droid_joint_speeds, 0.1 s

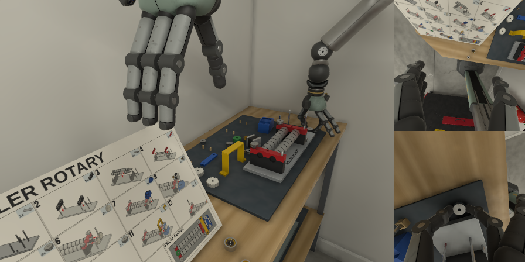R joints 72 76 -121 92 -42 -5 -56, 352 -524 29, -1 1 -100, -94 34 1, 20, tips 0 -20 145, 23 102 130, 0 18 146, -23 102 130. L joints 137 53 -126 134 -74 22 -105, 397 257 393, 0 0 -100, 0 -100 0, 126, tips 0 76 145, 23 -74 147, 0 -74 147, -23 -74 147. Torso joints 935. Base. Camera 227 489 473, 52 -74 -43, -83 -55 -6

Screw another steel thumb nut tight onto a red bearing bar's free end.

[0.01, 0.00, 0.01, 0.02, -0.02, -0.01, 0.01, 0.97, 0.000, 0.012, -0.007, 0.000, -0.016, 0.012, 0.000, -0.023, -0.012, 0.000, -0.013, 0.012, 0.00, 0.00, 0.00, 0.00, 0.00, 0.00, 0.00, 0.00, 0.000, 0.000, 0.000, 0.000, 0.000, 0.000, 0.000, 0.000, 0.000, 0.000, 0.000, 0.000, 0.000, 0.000, 0.000, 0.00]
